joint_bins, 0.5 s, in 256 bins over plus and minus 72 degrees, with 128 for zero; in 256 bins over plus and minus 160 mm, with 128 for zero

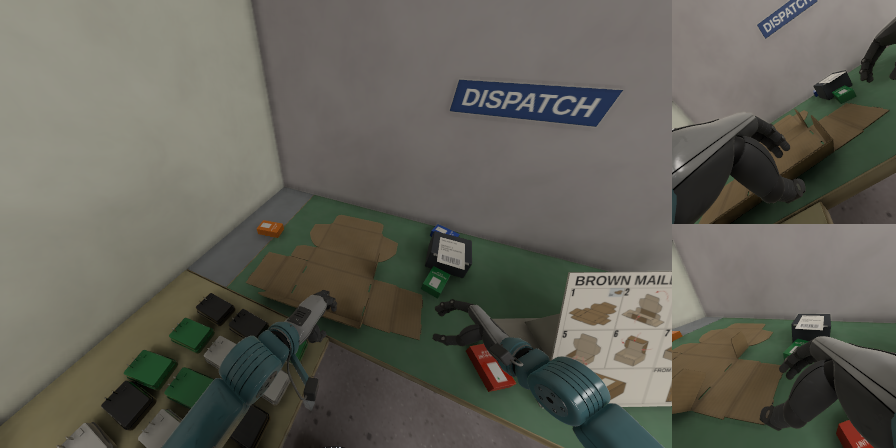R joints -7 43 -13 122 31 -36 65, 427 -201 74, 21 69 -70, 96 -29 0, 56, tips 15 12 124, 21 82 125, 4 82 125. L joints -8 12 -27 130 -6 -51 22, 396 67 79, 32 -27 -91, -91 19 -37, 45, tips 15 -17 124, 21 -77 125, 4 -77 125. Torso joints 318. Base. Camera 148 11 602, 75 10 -66, 13 -99 0

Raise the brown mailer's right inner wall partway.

128 128 128 128 128 128 128 149 128 128 128 128 128 128 128 128 128 133 131 126 118 128 135 134 60 128 124 128 128 134 128 128 133 128 128 128 128 128
